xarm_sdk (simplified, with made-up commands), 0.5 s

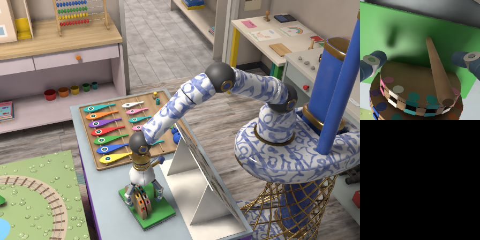R 613 47 57, 0 0 -100, 10 99 0, 95, tips 0 -56 146, 47 27 147, -48 28 146. Base. Camera 835 960 1140, -29 -73 -62, -94 35 2
arm.set_servo_cartesian([612.9, 46.7, 56.9, -179.9, 0.2, 174.1])
arm.set_gripper_position(566)
arm.move_thumb(0.0, -56.3, 146.3)
arm.move_index(46.6, 26.5, 146.6)
arm.move_middle(-48.3, 28.1, 146.4)
base.move(0.0, 0.0, 0.0)

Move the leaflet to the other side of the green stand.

arm.set_servo_cartesian([616.6, 47.5, 67.5, -179.8, 0.1, 174.2])
arm.move_thumb(0.0, -55.6, 146.6)
arm.move_index(48.6, 28.1, 146.0)
arm.move_middle(-47.7, 28.2, 146.5)
base.move(0.1, 0.1, 0.0)
